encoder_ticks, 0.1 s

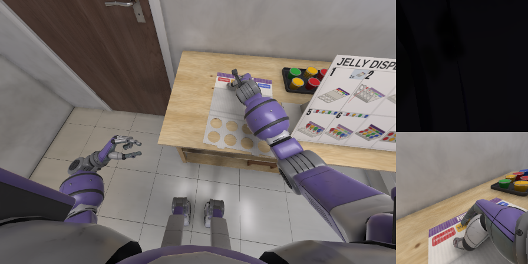R joints 50 17 -31 80 -10 -49 103, 660 -140 15, 54 45 -71, 65 -76 1, 22, tips 16 23 124, 16 76 126, 6 44 74, -10 40 66. L joints 9 13 33 76 121 -101 -65, 286 241 26, 9 -97 -24, -70 12 -71, 12, tips 15 -27 124, 15 -66 125, 6 -44 74, -10 -40 66. Torso joints 443. Base. Head 3 65. Camera 142 3 505, 43 3 -90, 6 -100 0
2616,2239,1697,2957,1937,1487,3225,22,16,23,124,16,76,126,6,44,74,-10,40,66,2150,2199,2418,2910,3428,903,1311,12,15,-27,124,15,-66,125,6,-44,74,-10,-40,66,443,0,0,2048,2087,2783

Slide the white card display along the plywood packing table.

2607,2206,1669,2974,1896,1449,3256,23,15,20,124,15,72,126,6,44,74,-10,40,66,2150,2199,2418,2914,3429,905,1314,12,15,-27,124,15,-66,125,6,-44,75,-10,-40,66,442,0,0,2048,2087,2782
